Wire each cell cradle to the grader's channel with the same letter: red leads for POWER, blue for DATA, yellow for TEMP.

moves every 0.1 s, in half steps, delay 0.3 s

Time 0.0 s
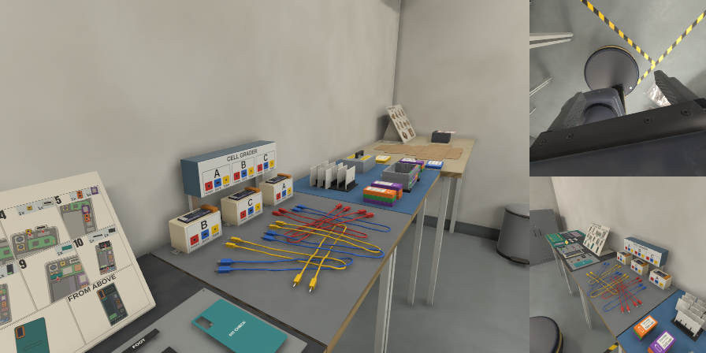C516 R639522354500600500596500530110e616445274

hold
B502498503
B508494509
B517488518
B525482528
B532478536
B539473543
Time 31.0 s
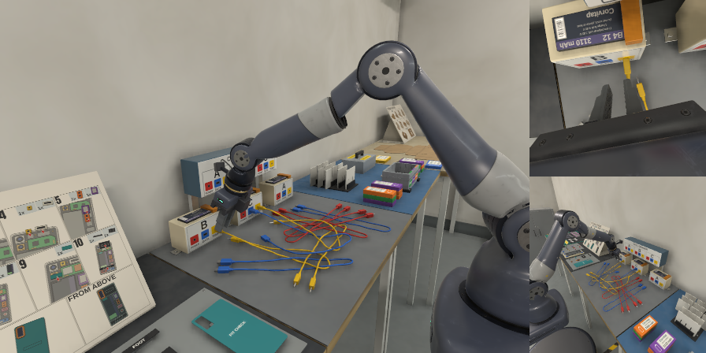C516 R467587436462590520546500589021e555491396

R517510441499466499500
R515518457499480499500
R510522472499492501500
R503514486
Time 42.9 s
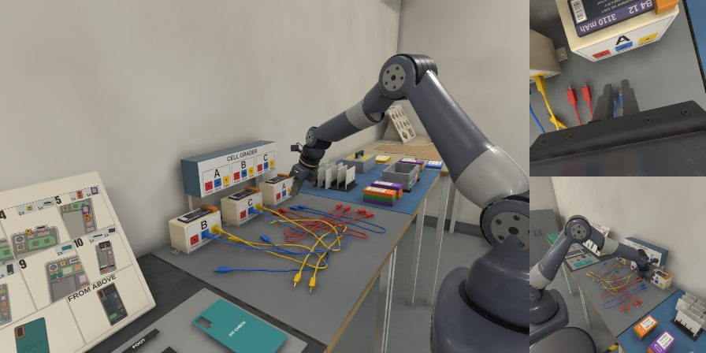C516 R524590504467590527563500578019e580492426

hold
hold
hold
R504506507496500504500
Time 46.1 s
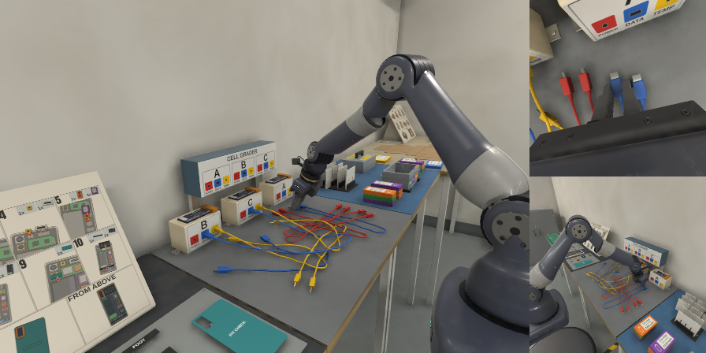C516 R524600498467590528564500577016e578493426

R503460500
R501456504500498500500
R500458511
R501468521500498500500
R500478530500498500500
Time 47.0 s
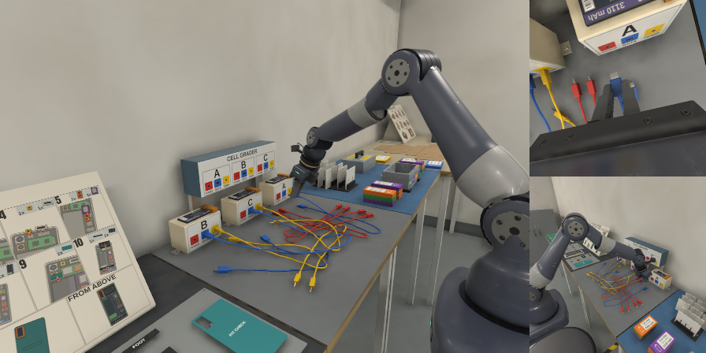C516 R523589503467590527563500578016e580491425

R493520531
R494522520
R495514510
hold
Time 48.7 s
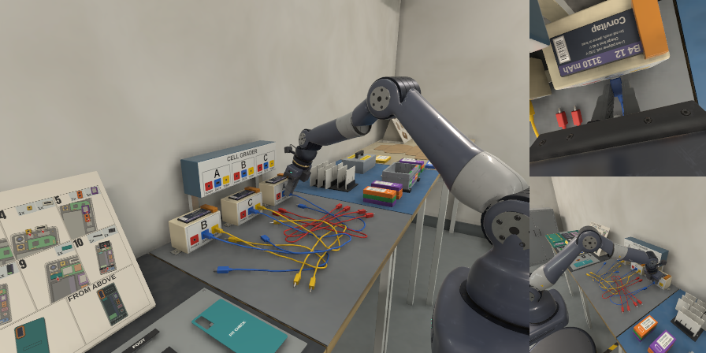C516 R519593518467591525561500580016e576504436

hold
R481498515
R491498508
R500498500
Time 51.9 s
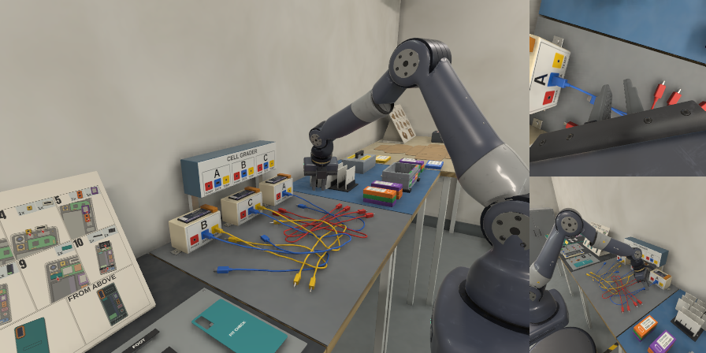C516 R547585506504590543600500490022e582487420

R536502483500536500500
R536506483500536500500
R535514484500538500500
R530520486500536500500
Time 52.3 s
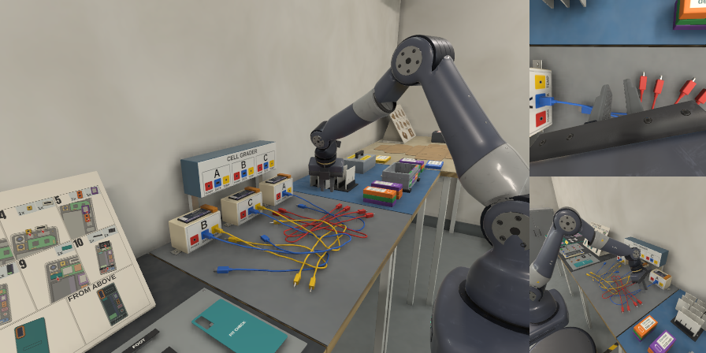C516 R554586502516590540593500463022e582485419

R523524487500526500500
R516524491500514500500
R509516495500506500500
hold
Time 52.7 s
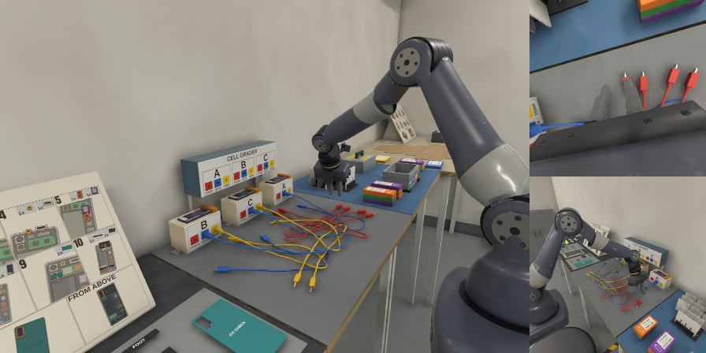C516 R561589499526590534580500440022e582486419

hold
hold
R504510499500500500495
R506524497
R506536497500502500500
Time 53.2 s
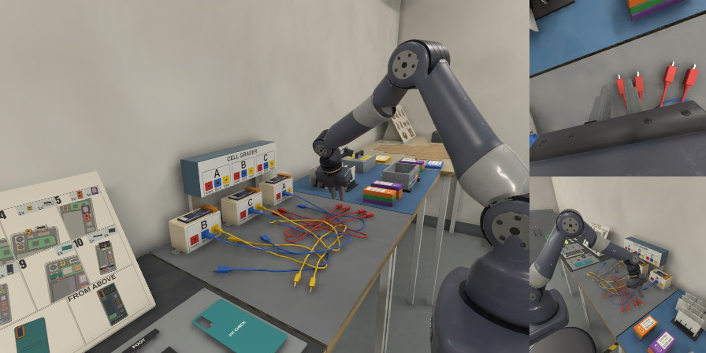C516 R563592498527590533577500436022e582487421

R503538497
R501526499
hold
hold
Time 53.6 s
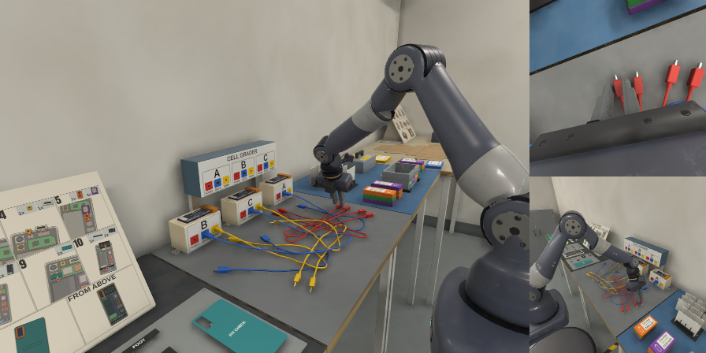C516 R564598497528590533576500436017e581489423

R501498499500500503483
hold
R500498500500500500500
hold
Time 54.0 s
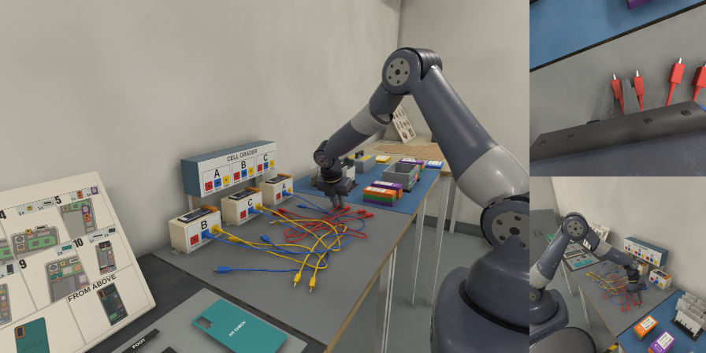C516 R563600497527590533577500436015e580490424

R501496499
R501484499500494500500
R500468500500486500500
R499460501500476500500
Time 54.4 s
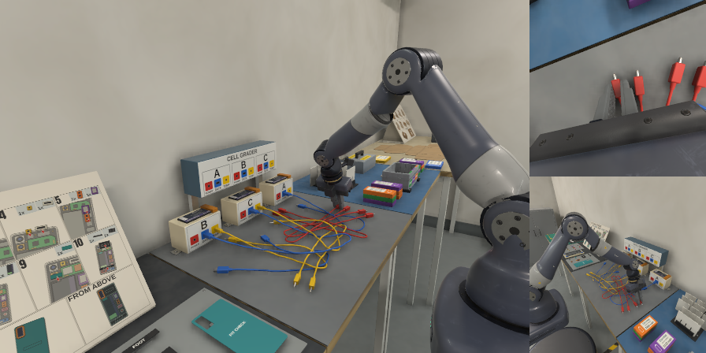C516 R563600497527591533576501436012e580490424

R496460501500468500500
R484462501500464500500
R474468502500462500500
R466478501500462500500
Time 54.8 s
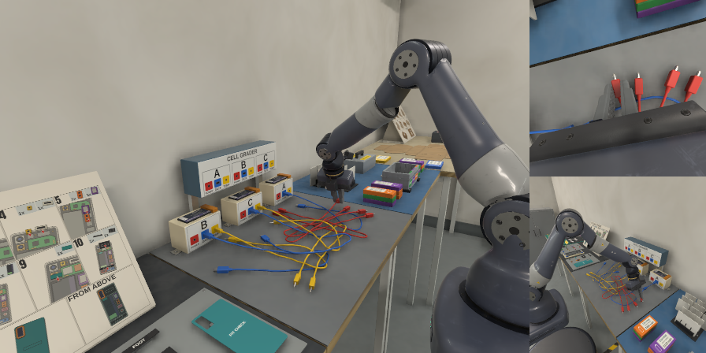C516 R563594498522590536585500447012e582487421

R460486501500464500500
R457494501500464500500
R456498500500462500500
R459500500500462500500
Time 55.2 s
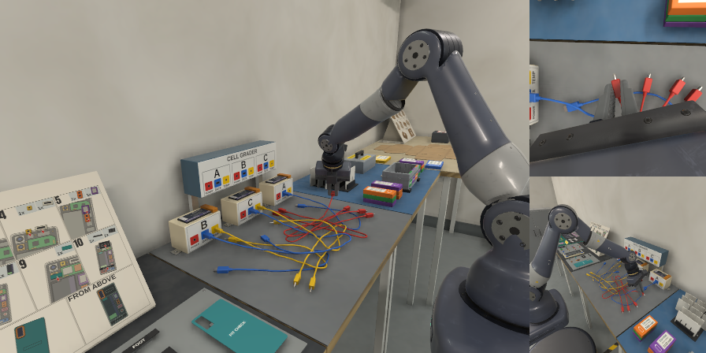C516 R557588498512590541596500472012e585483417

R459498500500464500500
R457498501500464500500
R456500500499464501500
R457500501499464501500
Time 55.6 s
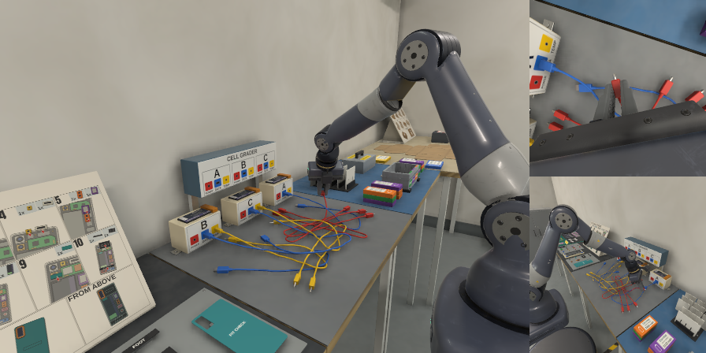C516 R547587498500590543600500500012e584483416

R457498501501462501500
R457500504501462501500
R457502504500462500500
R459502505500464500500
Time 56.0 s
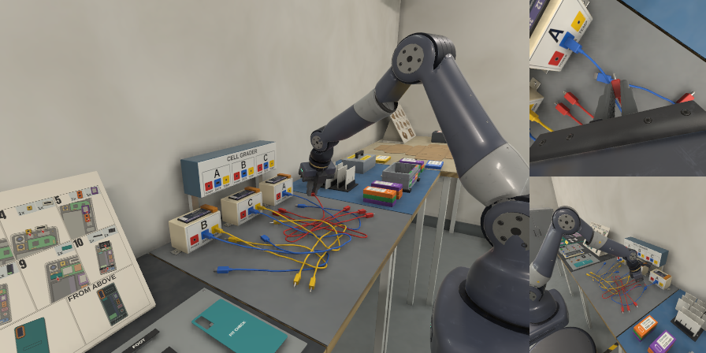C516 R537587499488591541596500528012e582485417

R461502508500462500500
R464504514500462500500
R465506518500464500500
R468512518500464500500
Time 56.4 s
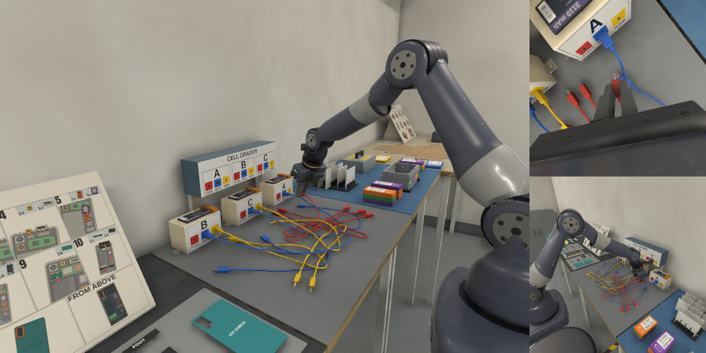C516 R528588500477590536584500554012e580487420

R471516519501466501500
R474518519501476501500
R477516516
R485510511500498500500
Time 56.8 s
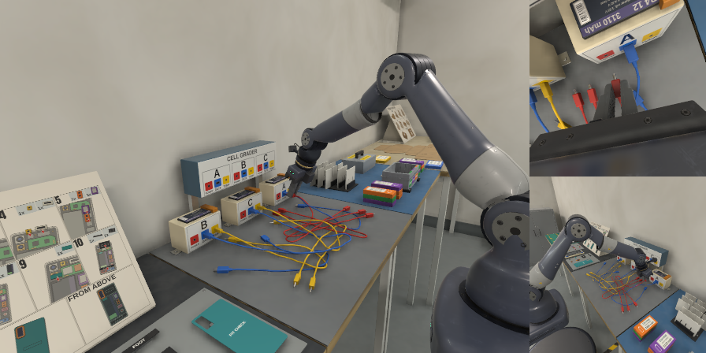C516 R520590505469591528567500575012e578493425

hold
hold
hold
R497498503
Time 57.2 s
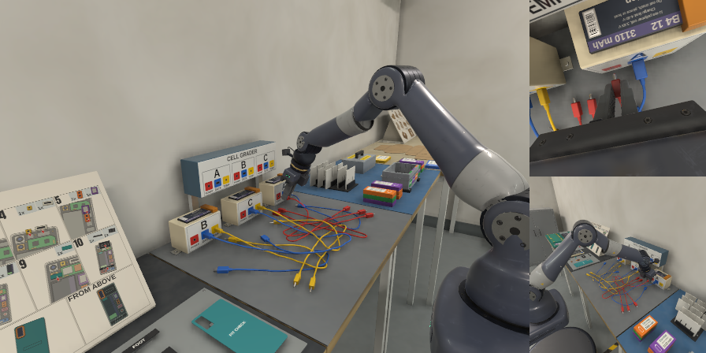C516 R516594508467591526561500579012e575498430

R491498505
R490498507
R488498508
R485498514
R481498515
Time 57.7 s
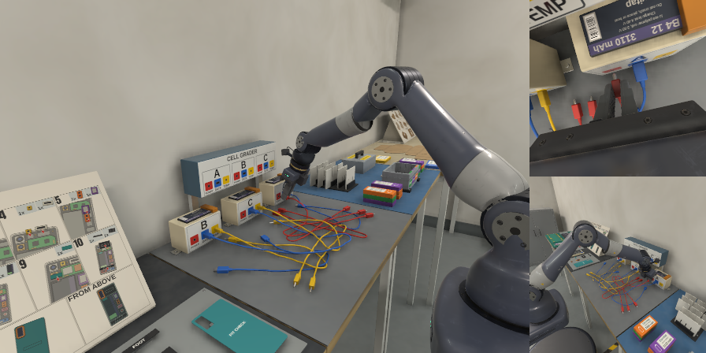C516 R515594508467591526561500579012e574499430

R480498516
R480498516
hold
R482498516
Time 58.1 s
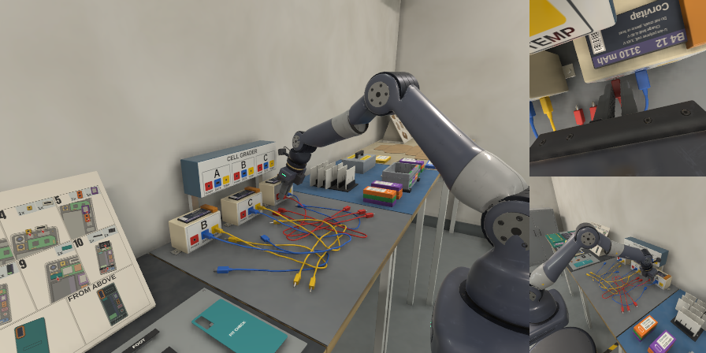C516 R513594510467591525561500579012e573502432

hold
R484498515
R491498508
R501498501
R503498500
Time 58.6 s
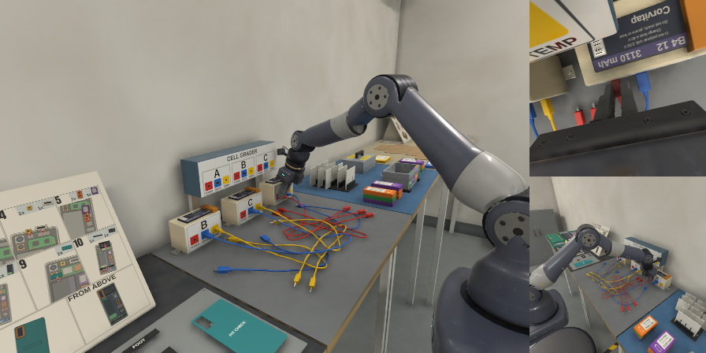C516 R513594510468592524561500579012e572503432

hold
R501498499
hold
R501498499500500500510
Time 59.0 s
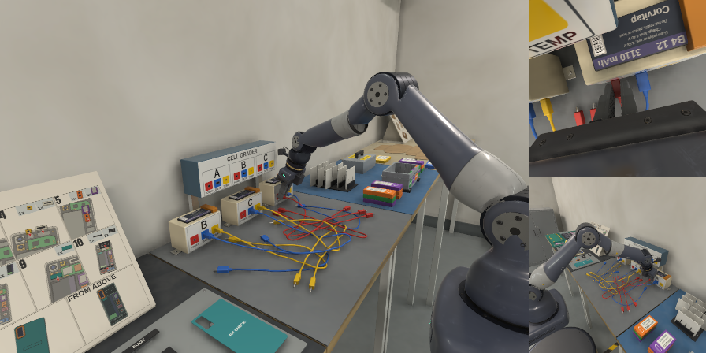C516 R513594510467591526561500579012e573502432

R503498500500500500506
hold
R501498499
R503496497
R507484493500502500500
R510472488500504500500
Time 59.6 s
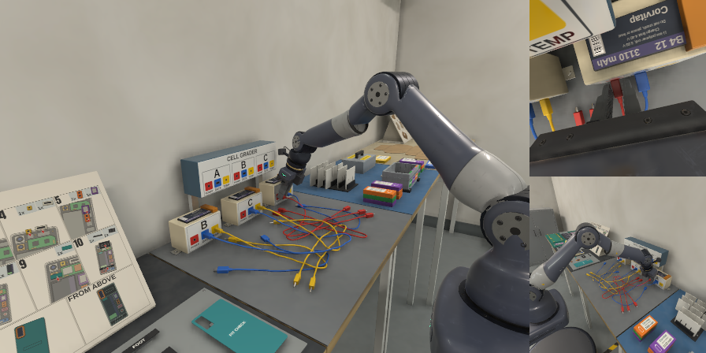C516 R513594511467591526561500579018e573502432

R511470479500508500500
R507476472500514500500
R500486465500516500500
R496494455500520500500
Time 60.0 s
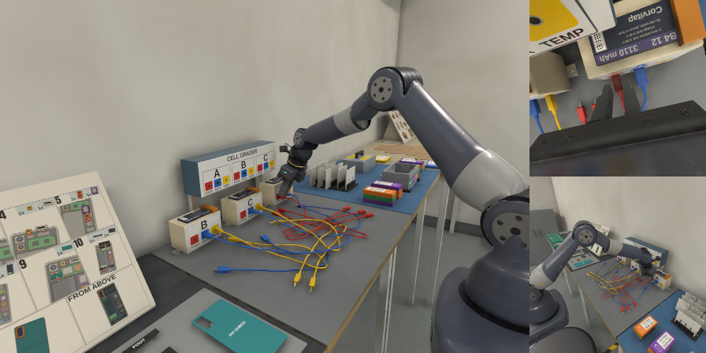C516 R514590509467591527563500578018e574499430

R496504455500520500500
R496510460501518501500
R498518469500512500500
R498520477500506500500
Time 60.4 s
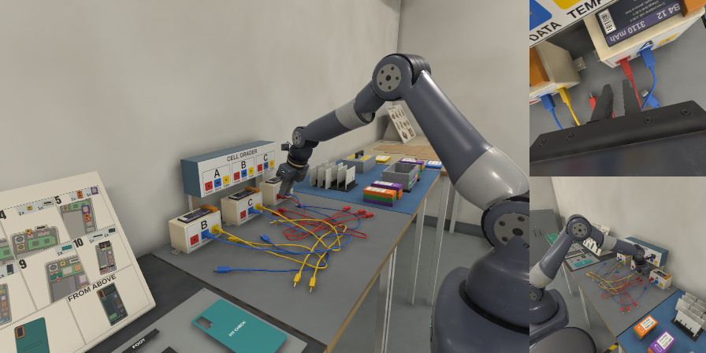C516 R514588500471591531573500569018e574493424

R500514489500504500500
hold
R501498499
hold
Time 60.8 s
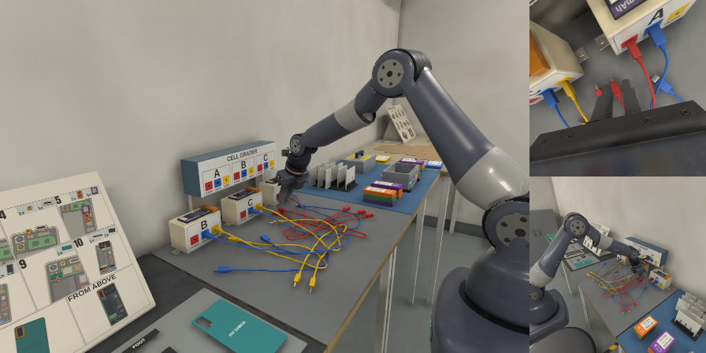C516 R513592494473590534578500563018e573491420

R500498497500498500500
R497504494497490497500
R496512493494482497500
R497518494493478495500
R500522494495478494500
